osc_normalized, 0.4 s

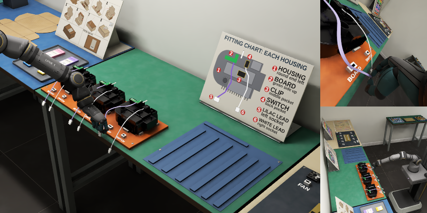R 525 -226 27, 1 -3 -100, 3 -100 3, 5, tips 15 25 92, 16 48 92, 6 38 53. Base. Camera -292 -1432 1079, 57 61 -55, 73 -69 -1

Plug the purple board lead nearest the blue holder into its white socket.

[0.247, 0.049, 0.055, 0.005, -0.290, 0.000, 1.00, 0.000, 0.000, 0.000, 0.000, 0.000, 0.000, 0.000, 0.000, 0.000, 0.000, 0.000, 0.000]
